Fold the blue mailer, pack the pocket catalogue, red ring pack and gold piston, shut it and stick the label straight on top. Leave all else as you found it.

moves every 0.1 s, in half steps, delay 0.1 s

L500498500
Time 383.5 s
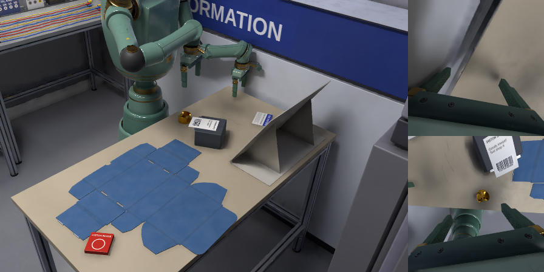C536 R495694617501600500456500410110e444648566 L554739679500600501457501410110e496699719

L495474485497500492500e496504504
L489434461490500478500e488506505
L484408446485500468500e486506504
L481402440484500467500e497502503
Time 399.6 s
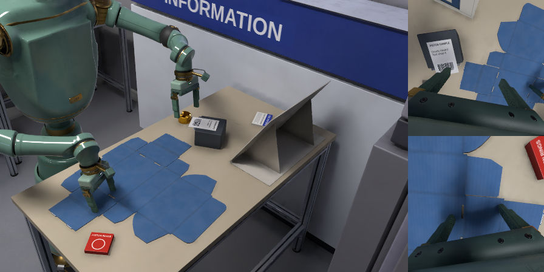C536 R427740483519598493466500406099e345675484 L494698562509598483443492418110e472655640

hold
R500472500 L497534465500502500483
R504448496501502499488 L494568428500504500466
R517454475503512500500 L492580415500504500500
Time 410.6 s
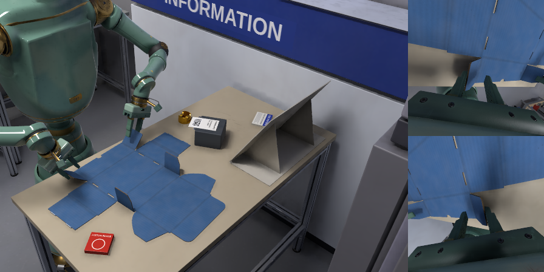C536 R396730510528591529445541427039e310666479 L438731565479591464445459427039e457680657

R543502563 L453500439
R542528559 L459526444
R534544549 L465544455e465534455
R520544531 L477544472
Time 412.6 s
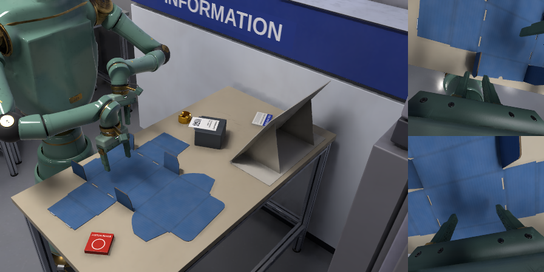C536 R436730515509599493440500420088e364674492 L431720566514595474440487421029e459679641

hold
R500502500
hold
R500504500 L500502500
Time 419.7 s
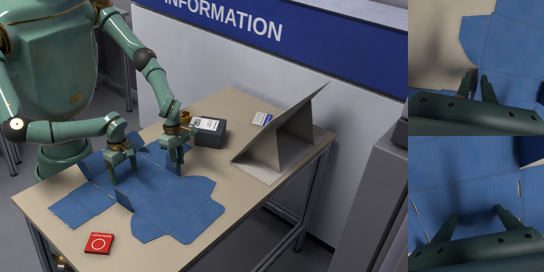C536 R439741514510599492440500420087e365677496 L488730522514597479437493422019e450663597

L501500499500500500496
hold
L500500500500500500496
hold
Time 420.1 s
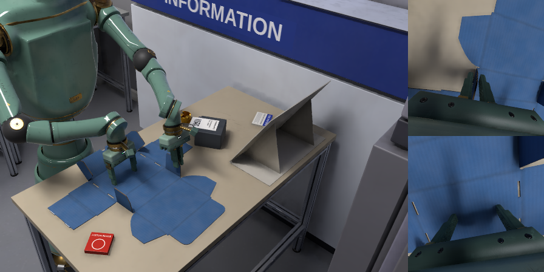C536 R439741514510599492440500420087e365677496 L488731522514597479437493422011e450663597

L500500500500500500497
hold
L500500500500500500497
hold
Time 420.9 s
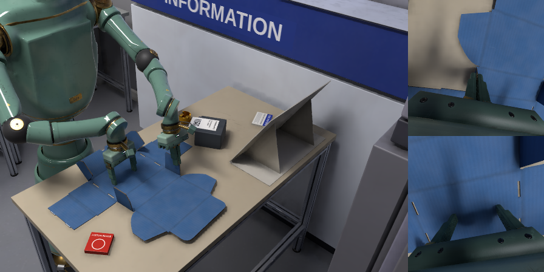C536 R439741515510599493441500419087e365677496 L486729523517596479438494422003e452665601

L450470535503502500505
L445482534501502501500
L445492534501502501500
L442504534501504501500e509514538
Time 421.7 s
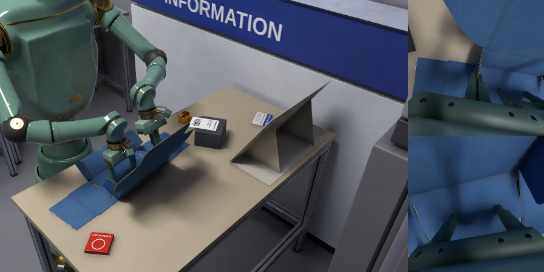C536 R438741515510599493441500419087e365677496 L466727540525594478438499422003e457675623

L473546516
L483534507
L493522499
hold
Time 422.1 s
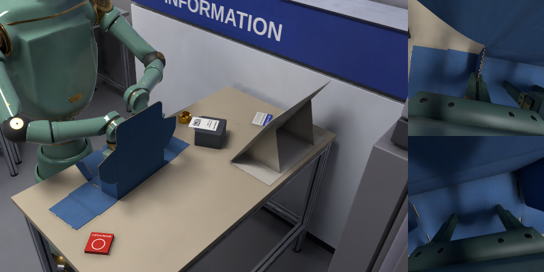C536 R438741515510599493441500419087e365678496 L462732542525594479438499422003e456678625

hold
R490464494
R481414491500502500497
R475386489
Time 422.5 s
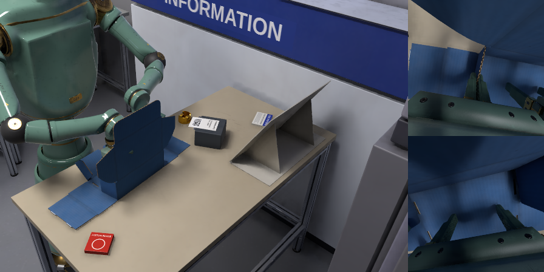C536 R437735514510599493441500420088e364677494 L462732542524595479437499422003e456678625

R462392488499500499481
R434422478496500496500
R403456470495500493480
R388476467494500492500
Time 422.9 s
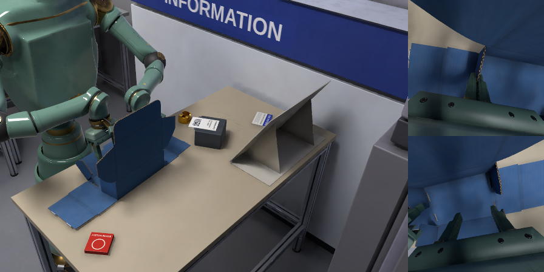C536 R422715510514598490441501419045e351667481 L462732542524595479437498422003e456678625

R393488469492500491500
R435520482491498489500
R478554491488498487496
R501570496488500484500
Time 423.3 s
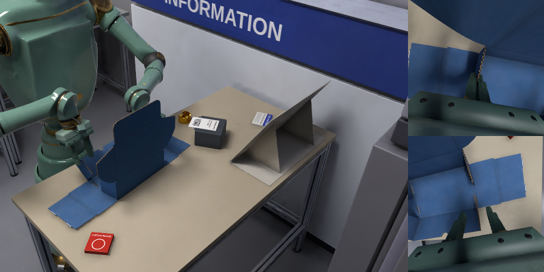C536 R408719506524596483442500419041e333668478 L462732542524595479437499422003e456678625

R504570496489502482500
R503570497488500481500
R505566497488500484500
R512546492492500491500
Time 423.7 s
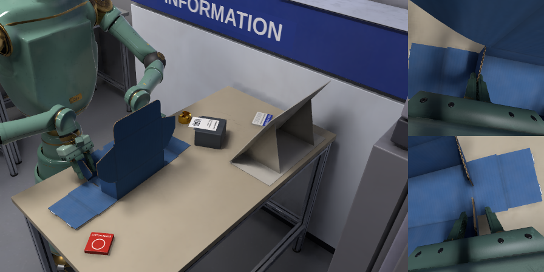C536 R409733505534591475441500419041e329674481 L462732542524595479437499422003e456678625

R520526486497500495500
R529508480
R534500474
R538500472
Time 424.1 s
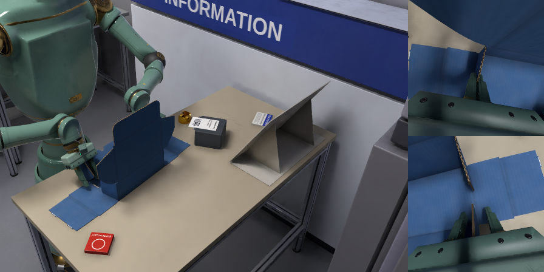C536 R414737502537589473441500419041e329677483 L462732542525595479437499422003e456678625

R538502472
R535510475 L499508499
R531516477
R529522480
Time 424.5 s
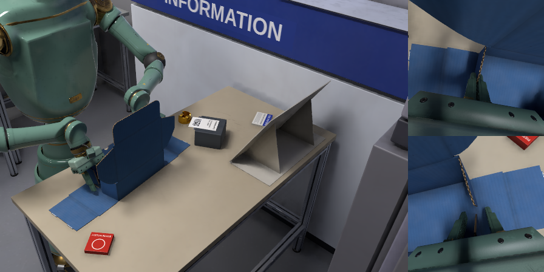C536 R422737496537589474441500419041e336676483 L462732542525595479437499422003e456678625

R526524480499500499460
R516520488e513500501
Re504500501
hold
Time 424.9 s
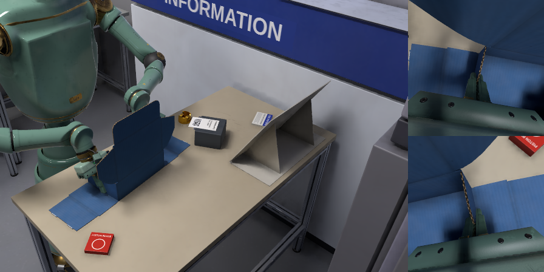C536 R426739493536590474441500419003e339676484 L462732542525595479437499422003e456678625

hold
hold
L501500499500500500500
hold
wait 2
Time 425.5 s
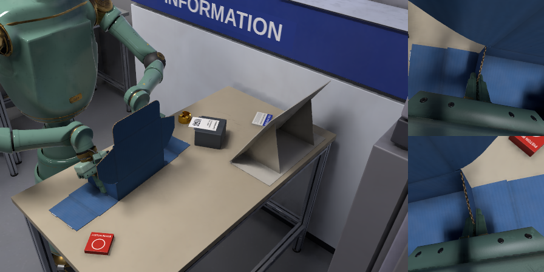C536 R426739493536590474441500419002e339676484 L462732542525595479437500422003e456678625

L501500499499500501522
hold
hold
hold
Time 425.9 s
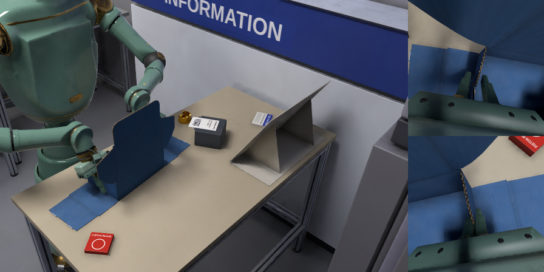C536 R426739493536590474441500419002e339676484 L462732542525595479437499422025e456678625

L499490499500500503500
L499466499
L499442499
L499432499
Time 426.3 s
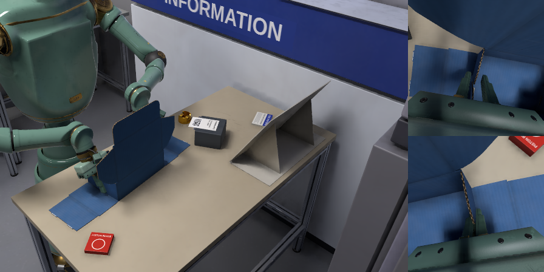C536 R426739493536590474441500419002e339676484 L462725542523595479437498422025e458676625

L509438516
R499512499501500496500 L529460558500500503500
R497512497504500493500 L545482591496500507494
R497512497504500493500 L551502599487500518500
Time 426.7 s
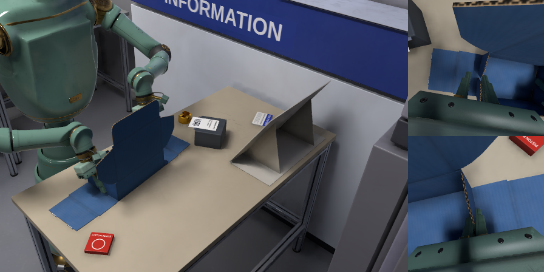C536 R426739493537590476441503419002e338675483 L467716553521595477437496422019e463672636

R497512497504500493500 L549514595479500527493
R499512499504500493500 L549520589474500533500
R499512499504500493500 L547522585471500536496
R499512499504500493500 L549522584471500536500
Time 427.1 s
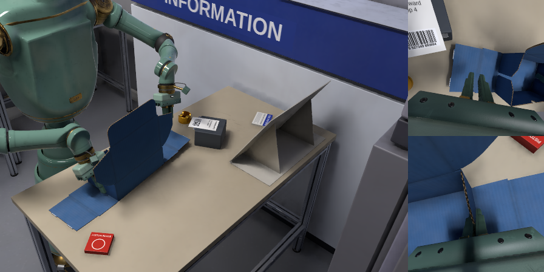C536 R426739493540589479442508419002e336675483 L476719570502593462440471425005e463671658

L548526578471500533495
L541540566475500528500
R499512499500500497500 L527560545481500521500
L508580515491500510500
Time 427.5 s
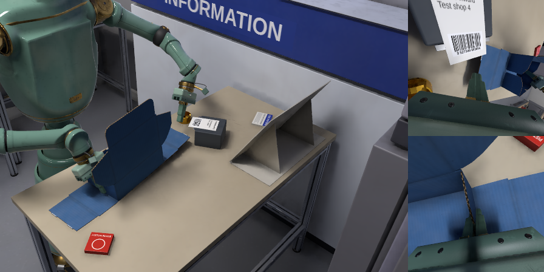C536 R426739493541589481442510419002e335675482 L486728587480580444452442435000e457670676

L496576496
L494544492
hold
hold
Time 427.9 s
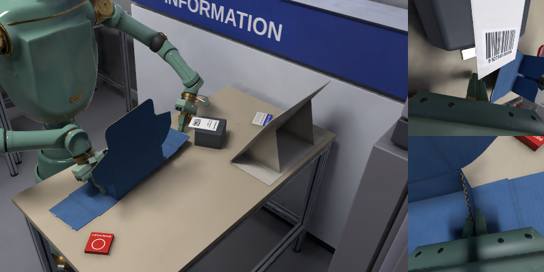C536 R426739493541589481442510419002e335675482 L486738586479579443452441435000e455675673

hold
L481500473
L466496451500500500518
R499512499494500500500 L466482454501500499500
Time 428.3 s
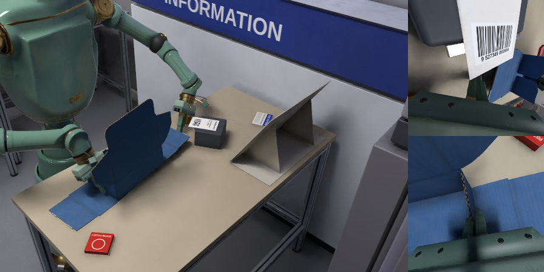C536 R426739493541589481442510419002e335675482 L482738581479579443452441435018e455676671

R499512499489500503500 L474464469503500497518
R500512503488500505500 L481452473504500498500
R502512504490500502500 L489448474507500495521
R502512504494500500500 L486440461509500492500
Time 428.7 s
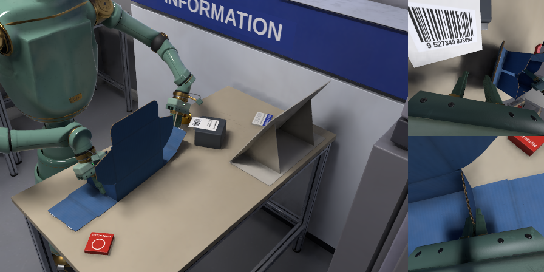C536 R426739492537590475441501419002e338675483 L478730576481581445451443433051e456675670

L479438449514502491513
L472444438516502491500
L463456430518500489504
L456468426516500488500
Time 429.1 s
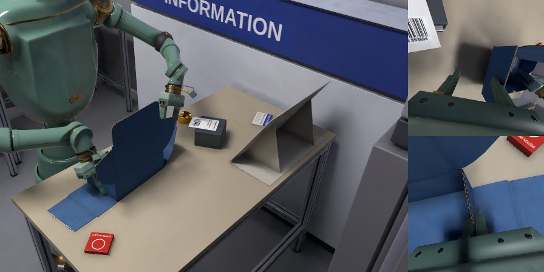C536 R426739492536590474441500419002e339676484 L473718565487588453447454428073e462671662

L450476426516500488500
L449490428516500488500
L451506429516500488497
L458534439516500488500
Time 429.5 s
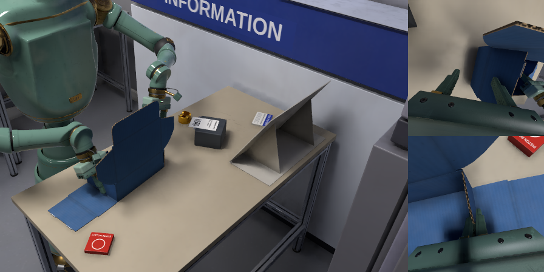C536 R426739492536590474441500419002e339676484 L462715549496593465444469424072e465670643

L470556449516500485480
L489562464513498479500
L507562480511498475487
L511562494511498472500
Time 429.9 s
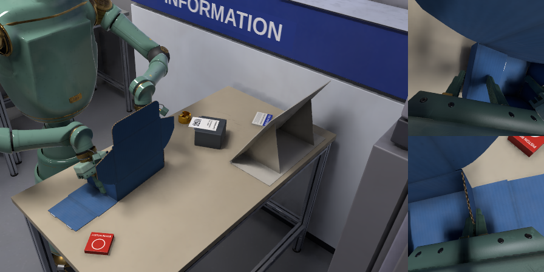C536 R426739492536590474441500419002e339676484 L458727539512596476441487420037e459673624

L510562504511498472500
L507550507506500481500
L503532505503500494487
L505514507501500499500
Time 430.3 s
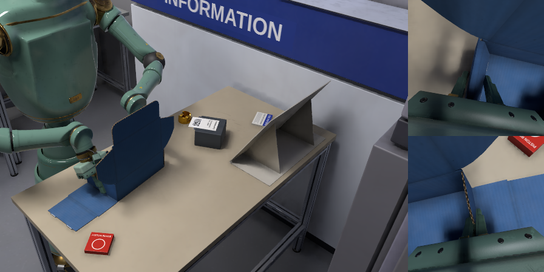C536 R426739493536590474441500419002e339676484 L459736540525595481441499419027e456677621

L508506509503500500490
L509502514503500500490
L509500514503502497490
L511498512503502497490
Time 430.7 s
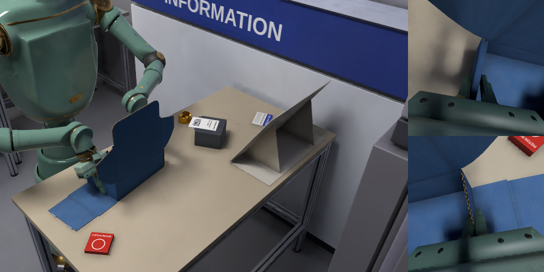C536 R426739493536590474441500419002e339676484 L460736541524595480441498419017e456677622

L509496511504500498492
L509496508504500498494
L506496505500502500495
L504496504499502501495
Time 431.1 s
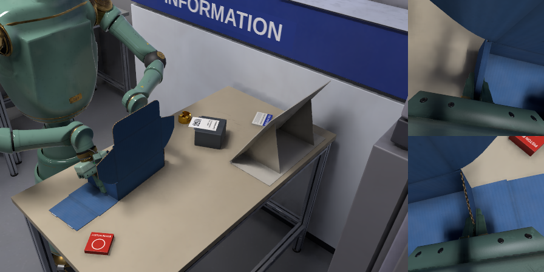C536 R426739493536590474441500419002e339676484 L461735542525595482442501419009e457676623

hold
L506498503499502501508
L506506503
L504516504
L504524504
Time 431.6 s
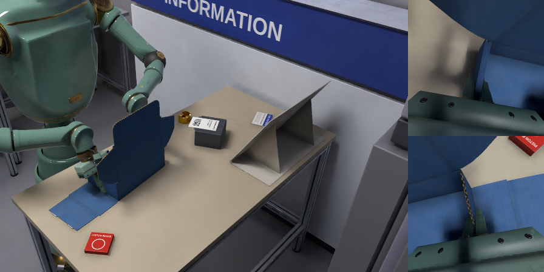C536 R426739493536590474441500419002e339676484 L461736542525595482441501419009e457677623

L504532504
L503538505
L502536504
L502528504
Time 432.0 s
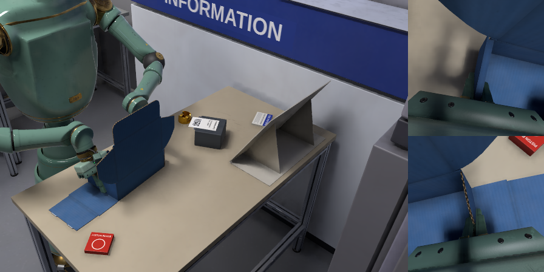C536 R426739493536590474441500419002e339676484 L461739542526595482441501419010e455678623

hold
hold
R501502499500500500500
hold
hold
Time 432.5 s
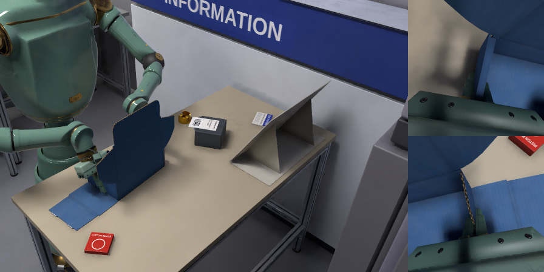C536 R426739493536590474441500419002e339676484 L461740542525595482441500419010e455678623

hold
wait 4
R501500499500500500525
hold
hold
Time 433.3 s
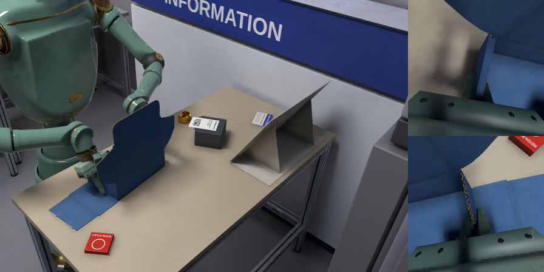C536 R426739493536590474441500419025e339676484 L461740542525595482441500419009e455678623

hold
hold
R491480508499500499500
R471444517
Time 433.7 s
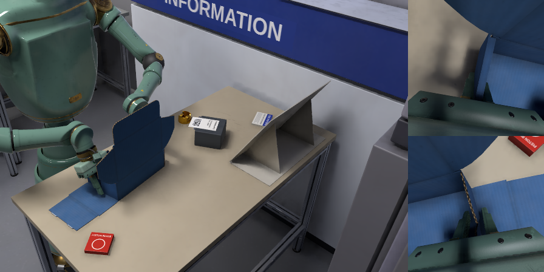C536 R426738493536590474441500419027e339676484 L461740542525595482441500419010e455678623

R459414525500500497500
R458402527
R458424492 L504520504497502500500
R457464437500500503497 L504520504496502502500
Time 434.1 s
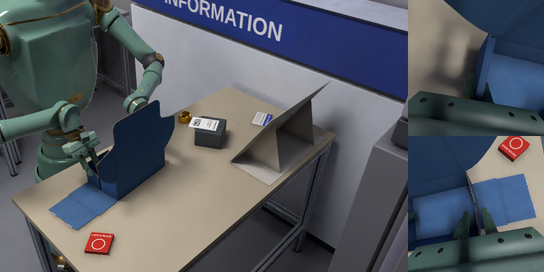C536 R417720498538589474441501419027e333671480 L461740542525595482441500419010e455678623

R455490401504500501500 L503520503496500502500
R454500392510498498494 L503520503496500502500
R456506402521496497500 L503520503495500503500
R460510419534496495493
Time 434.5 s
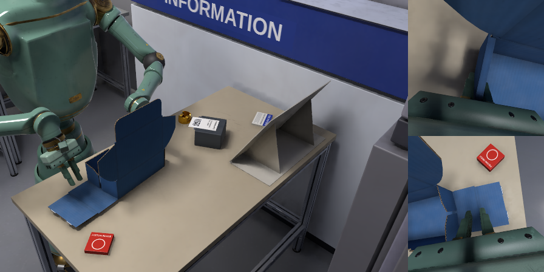C536 R405718476538591482442508419019e314657474 L461740542522595479441496419010e456678625

R466512430541496493500 L503520503496502502500
R471512437542494492496 L503520503495502503500
R473512443545494492500
R474512445545494492495 L503520503497500500500
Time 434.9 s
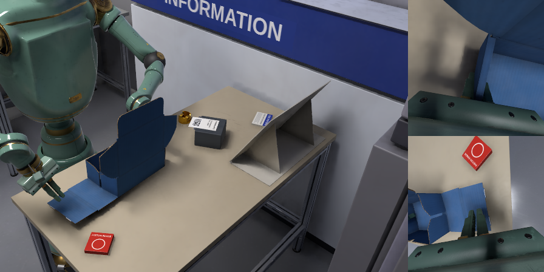C536 R398721462544589512447536424005e307652474 L461740542521595476441493419010e456678626

R477524450542494492500
R484540461536494492500
R493562481524496494500
R503580500
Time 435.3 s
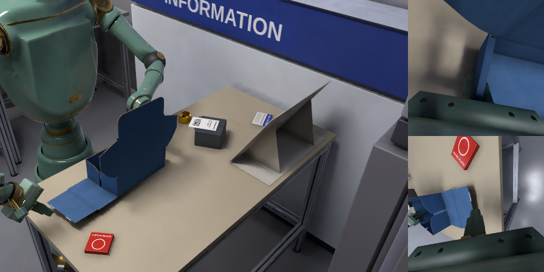C536 R393727454548581535452557433000e311657474 L461740542521595476441492419009e456678627

R505568507
R504534504
R503508500
R501500499500500500500
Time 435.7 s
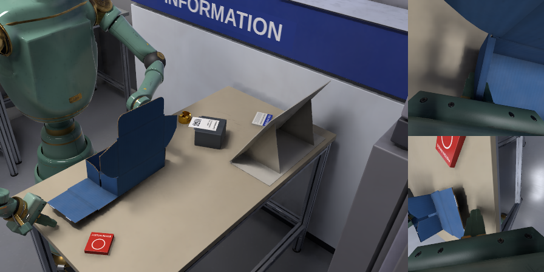C536 R394738455548580537453559434000e317664477 L461740542521595476441492419009e456678627

hold
hold
R515502516
R535504539500500500518e504498498
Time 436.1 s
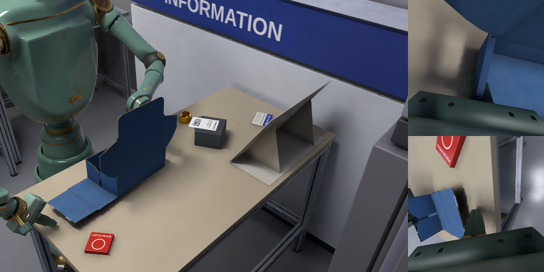C536 R395738456548579537453559434000e317665477 L461740542521595476441492419010e456678627

R537492549499500501500 L503520503501500499500
R522474541497502503522 L503520503504500496500
R519460539499500504500 L497520500504500496500
R516452525496500504522 L494520497503502497500
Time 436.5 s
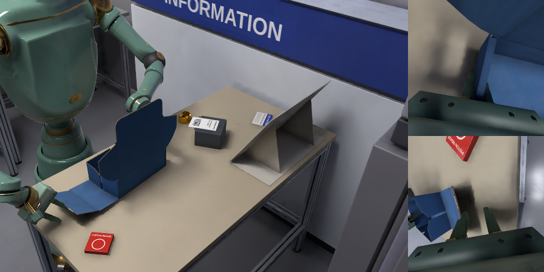C536 R400734463548581535451557434034e316662476 L462740543523595480441497419010e456678625

R520444526493498505500 L496520499503502497500
R528438538489498509513
R538442550485500511500
R546452563484500512504
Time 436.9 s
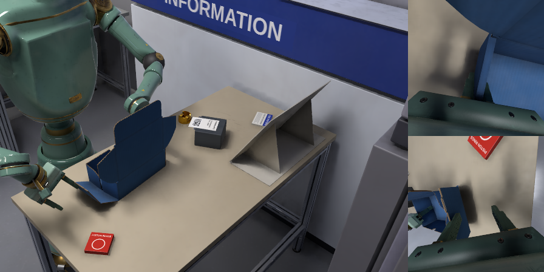C536 R405721470543585529449550430069e314656473 L462740543525595483441501420010e456678623

R551464567484500512500
R552476568484498512500
R551490569485498511500
R551502569485500511497
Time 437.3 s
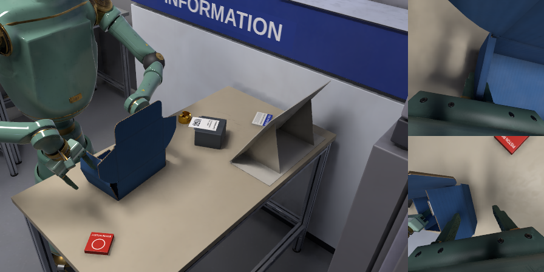C536 R416714485535592518445536425073e323655472 L462740543525595482441501420010e456678623

R547524561484500512500
R541548550481500512478
R534562531479500508500
R524566506475502504487
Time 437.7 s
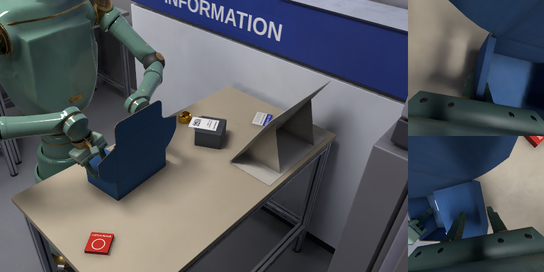C536 R425721497527596505442521421049e339659474 L462740543525595482441501420010e456678623

R514564494469502502500
R502566489469500502500
R497558489476500503500
R494540492487500502487
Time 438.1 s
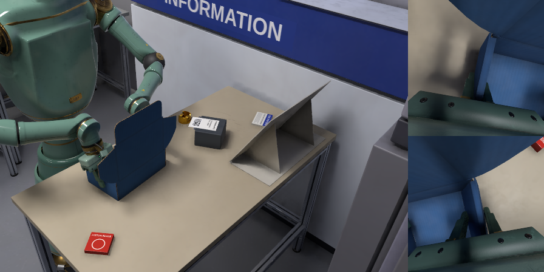C536 R428735496525595484441501419036e348668480 L462740543525595482441501420010e456678623

R495520493
R492512491499500501490
R491508486499500501490
R491506486497500503490
